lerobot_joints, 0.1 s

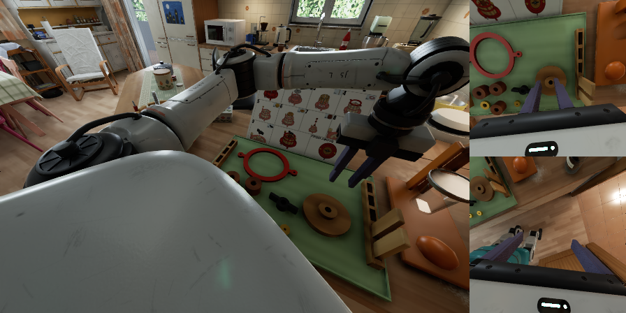R joints -13 130 48 106 137 -103 43, 330 -280 347, 0 0 -100, 0 -100 0, 128. L joints 96 32 -82 96 -88 101 98, 479 140 147, 5 5 -100, 56 -83 -1, 33. Torso joints 397. Base. Head 58 44. Camera 114 69 470, 38 61 -69, 85 -53 0
{"right_j1.pos": -12.6, "right_j2.pos": 130.2, "right_j3.pos": 47.9, "right_j4.pos": 105.7, "right_j5.pos": 137.2, "right_j6.pos": -102.7, "right_j7.pos": 43.3, "right_grip.pos": 100, "left_j1.pos": 95.7, "left_j2.pos": 31.6, "left_j3.pos": -82.5, "left_j4.pos": 95.5, "left_j5.pos": -87.9, "left_j6.pos": 101.1, "left_j7.pos": 98.0, "left_grip.pos": 26, "t1.pos": 397.4, "forward.pos": 0.0, "left.pos": 0.0, "turn_left.pos": 0.0, "pan.pos": 57.8, "tilt.pos": 44.0}

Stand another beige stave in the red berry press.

{"right_j1.pos": -12.6, "right_j2.pos": 130.1, "right_j3.pos": 47.9, "right_j4.pos": 105.8, "right_j5.pos": 137.2, "right_j6.pos": -102.7, "right_j7.pos": 43.3, "right_grip.pos": 100, "left_j1.pos": 95.7, "left_j2.pos": 22.3, "left_j3.pos": -82.4, "left_j4.pos": 86.3, "left_j5.pos": -87.8, "left_j6.pos": 100.4, "left_j7.pos": 97.1, "left_grip.pos": 26, "t1.pos": 397.4, "forward.pos": 0.0, "left.pos": 0.0, "turn_left.pos": 0.0, "pan.pos": 57.7, "tilt.pos": 44.0}
